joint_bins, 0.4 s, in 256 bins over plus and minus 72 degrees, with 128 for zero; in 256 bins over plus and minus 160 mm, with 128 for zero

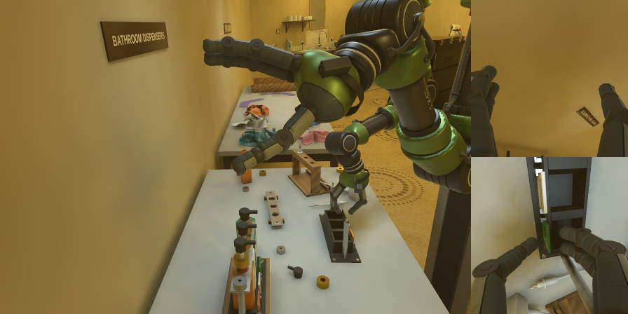R joints -33 -25 103 15 -103 32, 230 -106 67, 20 1 -98, 98 2 20, 27, tips 0 -23 145, 12 21 146, -12 21 147. L joints 35 3 141 -11 -86 -46, 512 495 571, 96 28 -8, -25 64 -73, 126, tips 0 75 145, 12 -74 147, -12 -74 147. Torso joints 838. Base. Camera 465 862 653, 11 -92 -37, -99 -9 -7

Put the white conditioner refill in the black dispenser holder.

130 114 159 111 128 100 80 128 128 128 128 128 128 128 128 128 128 128 128 128 128 128 255 128 128 128 128 128 128 128 128 128 128 128 128 128
